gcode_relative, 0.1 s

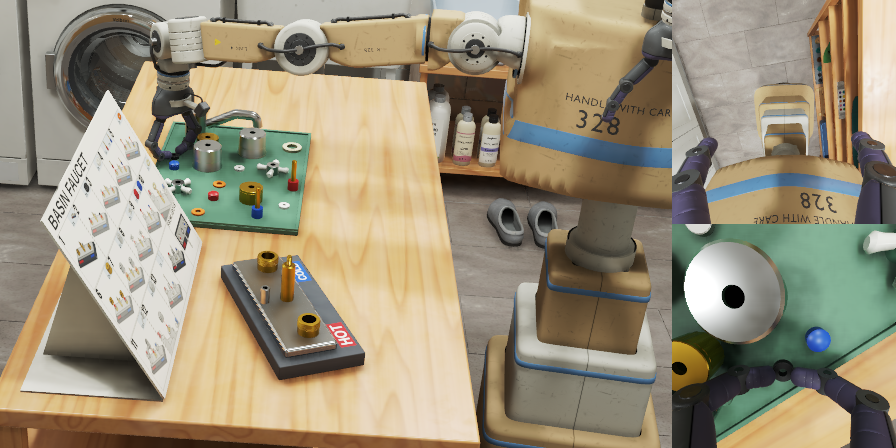R -14 -815 872, 0 0 -100, 83 -56 0, 12, tips 0 -16 129, 0 13 130. L 284 -8 1186, 0 0 -100, 0 -100 0, 126, tips 0 75 146, 0 -74 147. Base. Camera 1847 -322 1810, -87 -8 -48, -13 99 8

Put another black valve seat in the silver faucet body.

T1 G91 G1 X0.1 Y-0.3 Z16.2 A0.0 B0.0 C0.0 S0.0
